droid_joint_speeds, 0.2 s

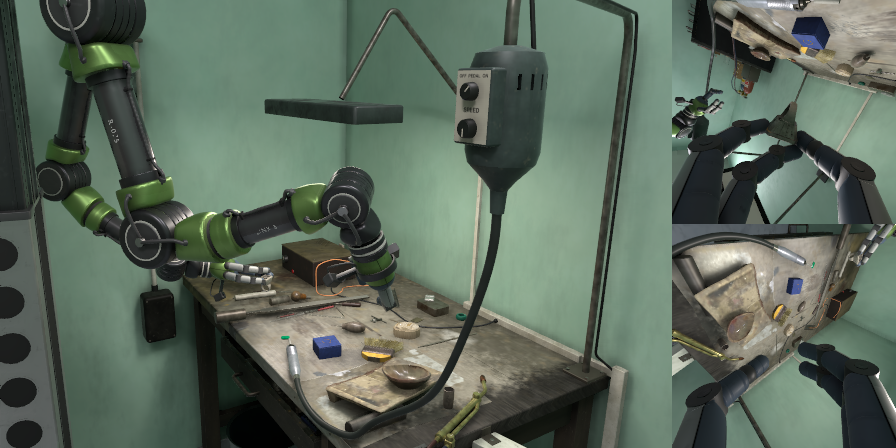R joints 39 8 103 16 -93 -120, 506 -391 283, 36 66 -66, -21 74 64, 31, tips 0 -25 145, 12 23 146, -12 23 146. L joints -34 -26 87 -117 -33 48, 412 34 177, 72 -69 -3, 66 70 -27, 6, tips 0 19 145, 12 -23 145, -12 13 139. Torso joints 762. Base. Camera 83 -1252 645, 36 90 -25, 93 -37 1

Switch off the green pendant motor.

[0.57, 0.13, 0.17, 0.41, -0.24, 0.36, 0.75, 0.000, 0.000, 0.000, 0.000, 0.000, 0.000, 0.000, 0.000, 0.000, 0.00, 0.00, 0.00, 0.00, 0.00, 0.00, 1.00, 0.000, 0.000, 0.000, 0.000, 0.000, 0.000, 0.000, 0.000, 0.000, 0.000, 0.000, 0.000, 0.00]
